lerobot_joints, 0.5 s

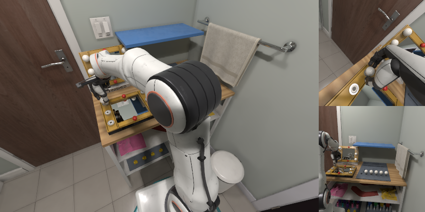R joints -20 11 97 -5 40 -20, 650 248 85, 0 -2 -100, 90 43 -1, 49, tips 21 31 176, 34 101 178, 9 101 178, -14 57 94, -30 55 85. Torso joints 335. Base. Head -20 45. Camera 18 130 584, 67 -24 -71, -34 -94 0
{"j1.pos": -19.9, "j2.pos": 11.5, "j3.pos": 97.4, "j4.pos": -5.5, "j5.pos": 40.4, "j6.pos": -19.5, "grip.pos": 36, "thumb_x.pos": 21.4, "thumb_y.pos": 31.0, "thumb_z.pos": 176.2, "index_x.pos": 33.7, "index_y.pos": 101.2, "index_z.pos": 177.8, "middle_x.pos": 8.9, "middle_y.pos": 101.5, "middle_z.pos": 177.8, "ring_x.pos": -13.7, "ring_y.pos": 57.0, "ring_z.pos": 94.1, "little_x.pos": -30.5, "little_y.pos": 55.3, "little_z.pos": 84.7, "t1.pos": 334.8, "forward.pos": 0.0, "left.pos": 0.0, "turn_left.pos": 0.0, "pan.pos": -19.6, "tilt.pos": 44.9}

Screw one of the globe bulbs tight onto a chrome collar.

{"j1.pos": -13.4, "j2.pos": 17.4, "j3.pos": 89.7, "j4.pos": 17.2, "j5.pos": 56.6, "j6.pos": -72.8, "grip.pos": 36, "thumb_x.pos": 21.4, "thumb_y.pos": 31.0, "thumb_z.pos": 176.3, "index_x.pos": 33.7, "index_y.pos": 100.4, "index_z.pos": 177.8, "middle_x.pos": 8.9, "middle_y.pos": 101.6, "middle_z.pos": 177.8, "ring_x.pos": -13.8, "ring_y.pos": 57.1, "ring_z.pos": 94.1, "little_x.pos": -30.0, "little_y.pos": 56.0, "little_z.pos": 84.1, "t1.pos": 334.8, "forward.pos": 0.1, "left.pos": 0.0, "turn_left.pos": 0.0, "pan.pos": -19.5, "tilt.pos": 44.9}
